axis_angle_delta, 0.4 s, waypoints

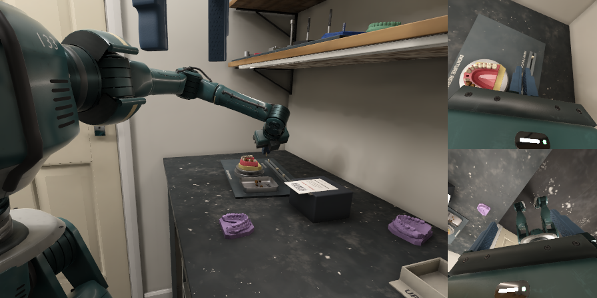R 350 46 374, 0 0 -100, 0 -100 0, 110. L 269 741 91, -30 66 -69, 83 54 16, 6. Base. Camera 482 -192 340, -37 90 -25, 92 38 1

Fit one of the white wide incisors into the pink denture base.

right position: 0.0 0.0 0.0
left position: -5.2 -5.5 1.8; rotation: -0.01 0.09 1.00 6.6; gripper: 0.6
base: 0.0 0.0 0.0
